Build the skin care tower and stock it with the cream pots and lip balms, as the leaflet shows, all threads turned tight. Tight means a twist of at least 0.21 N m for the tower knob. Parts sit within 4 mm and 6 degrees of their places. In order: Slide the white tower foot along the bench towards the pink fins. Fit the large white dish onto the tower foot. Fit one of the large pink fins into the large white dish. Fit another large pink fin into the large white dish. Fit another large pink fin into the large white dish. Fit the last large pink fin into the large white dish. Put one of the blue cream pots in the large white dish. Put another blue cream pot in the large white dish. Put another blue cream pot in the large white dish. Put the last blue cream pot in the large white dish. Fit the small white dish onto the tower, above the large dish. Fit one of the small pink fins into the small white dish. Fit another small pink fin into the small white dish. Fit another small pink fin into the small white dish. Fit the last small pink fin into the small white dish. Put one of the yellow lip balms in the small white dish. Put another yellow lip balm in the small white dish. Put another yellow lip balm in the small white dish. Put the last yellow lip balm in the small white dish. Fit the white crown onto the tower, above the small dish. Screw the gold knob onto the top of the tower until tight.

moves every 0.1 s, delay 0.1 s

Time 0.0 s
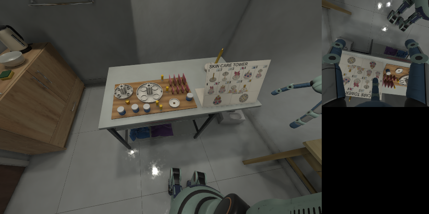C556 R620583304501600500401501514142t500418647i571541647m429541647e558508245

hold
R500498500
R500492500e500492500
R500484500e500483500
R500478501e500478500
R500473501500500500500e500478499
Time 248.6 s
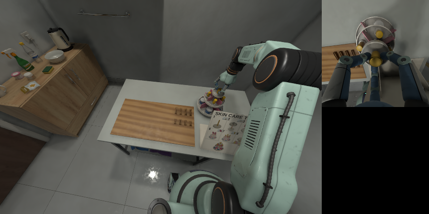C556 R601640380501600500563499422025t500480646i518511646m481508646e574544305

R501500501501554499500i487490493
R501500501501550499500
R501500501500530500500
R502500501500511500500
hold
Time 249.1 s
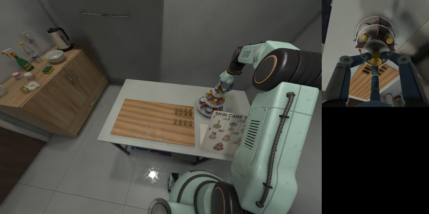C556 R601640380501600500490500401025t500480646i520510646m482509646e574544305

hold
R501500501500498500500t500508497i489493495m513493494
R501499501500496500500t500503499i496497498m504498498
R502500501500492500500t500499500i501500500m499501500
R502500501500484500500t500497500i503501500m497502500
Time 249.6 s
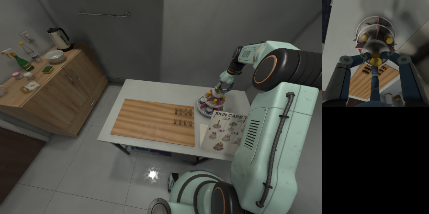C556 R601640380501600500492500400027t500480646i520511647m481509646e574544305

R501500500500466500500t500495500i505502500m497502500
R500500500500450500500t500494500i504503500m497504500
R500500500500443500500i502502500m497504500
R500500500500442500500m499502500
R500500500500442500500
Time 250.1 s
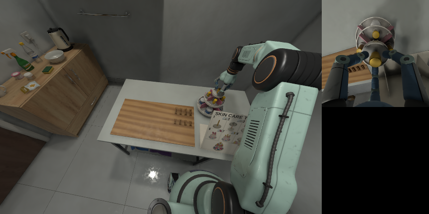C556 R601640380501600499566499425039t500473646i524514647m476514647e574545305

R500500500500443500500
R500500500500442500500
R500500500500442501500
R500500500500442501500
R500500500500442500500
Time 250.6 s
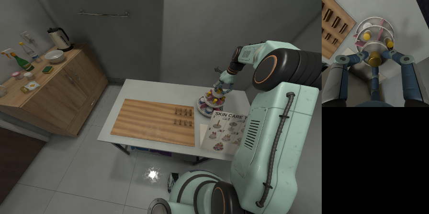C556 R601640380501600500597499524039t500473646i524514647m476514647e574544305

R500500500500442500500
R500500500500443500500
R500501500499442500500
R500500500499442500500
R500500500500443500500
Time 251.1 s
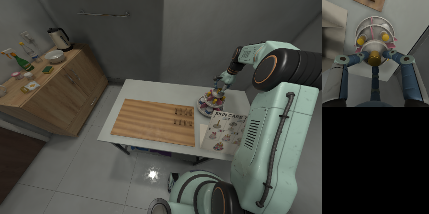C556 R601640380501600500522500597039t500473646i524514647m476514647e574544305

R500500500500443500500
R500500500500443500500
R500500500500441500500
R500500500500442500500
R500500500499442500500
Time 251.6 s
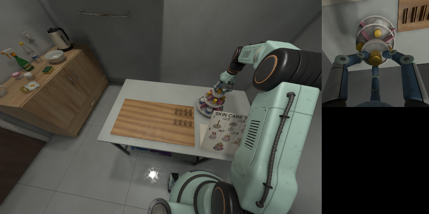C556 R601640380501600500423501564039t500473646i524514647m476514647e574544304

R500500500499443500500
R500500500500443500500
R500500500500443500500
R500500500500443500500
R500500500500442500500
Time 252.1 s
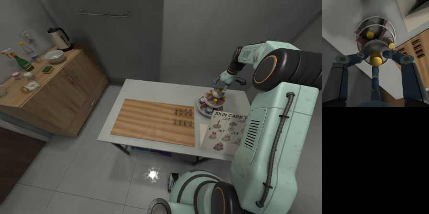C556 R601640380501600500408501462039t500473646i524514647m476514647e574545305

R500500500500446500500
R500500500500466500500
R500500500500488500500
hold
hold
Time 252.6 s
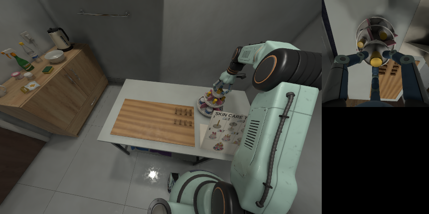C556 R601640380501600500448500414039t500473646i524514647m476514647e574544305

R500500500500501500500t500504500i496498500m505498500
R500500500500502500500
R500500500500502500500t500504500i496498500m505497500
R500500500500503500500t500504500i496498500m505497500
R500500500500507500500t500504501i495498500m500499500
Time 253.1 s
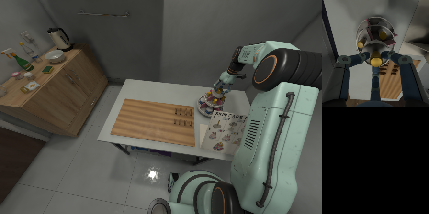C556 R601640380501600500446500416030t500477646i521512647m480512647e574544305

R500501500500514500500t500504501i499500500
R500501501500530500500t500501500i497499499m503498499
R500501501500546500500t500505497i491496496m511494496
R500500500500552500500t500509494i484492492m516491492
R500500500501554500500t500512494i480491490m518489491
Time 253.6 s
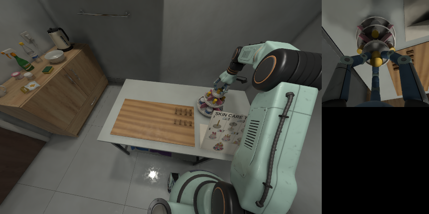C556 R601640380501600499410501456027t500480646i521510647m482511647e574545305

R500499500501554500500m517490491
R500499500500554500500i480493491m516490492
R499499501500553500500
R499499501500554500500
R499499501500554500500m516491492
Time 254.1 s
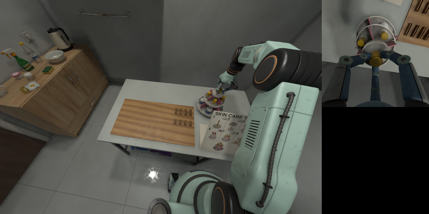C556 R601641380501600500415501553026t500480646i521509647m483510646e574544305

R500499501500554500500
R499499502500554500500
R499499502500554500500
R500499502501554500500
R500499502501554499500t500513494i481495492m517493492
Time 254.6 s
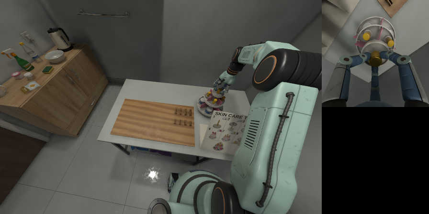C556 R601641380501600499502501600026t500479646i520509646m482509647e574545305

R500499502500553499500
R500499502500554500500
R500499502501555500500
R500499502501554500500
R501499502501553500500
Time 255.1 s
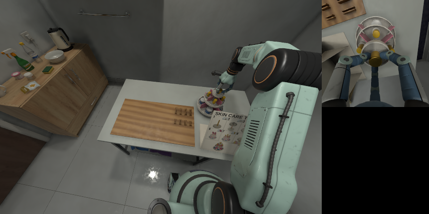C556 R601641380501600499586500551026t500479646i519509647m481509647e574545305

R501499502501553499500
R501499502501554499500
R501499502501554500500t500513494i483494492m519494491
R501499502500555500500
R502499502500554500500
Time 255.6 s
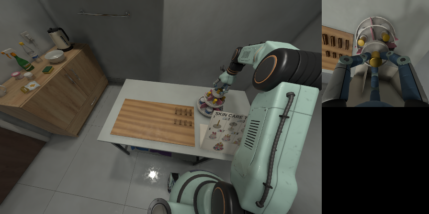C556 R601641380501600500588499453026t500480646i518510647m481509647e574544305

R502499501501553499500
R501499501501553499500
R501499501501554500500
R501499500500551500500
R501499500500531500500t500511495i482492491
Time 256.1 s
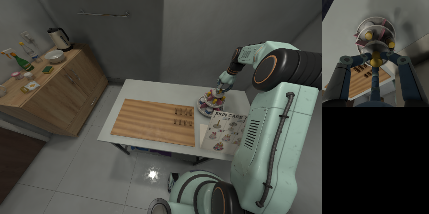C556 R601641380501600500507500400025t500481646i519511647m481511647e574545305

R501499500500510499500
Rt500509496i485493492m517493492
R501499500500500500500t500510495i483493491m518492491
Rt500511495i482492491m519492490
hold
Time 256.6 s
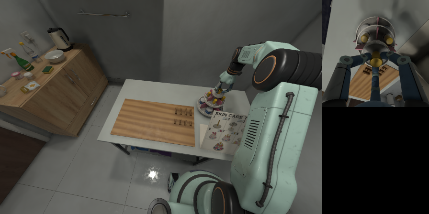C556 R601641380501600500489500401026t500481646i519511647m481511647e574545305

Rt500508497i486494494m515494494
R501498500500499500500t500503499i495498498m505498498
R501499500500497500500t500499500i501501500m499500500
R500499500500492499500t500497500i503502500m497502500
R500499500500484499500t500495500i504502500m497502500
R500500500500467500500t500493500i505502500m496503499
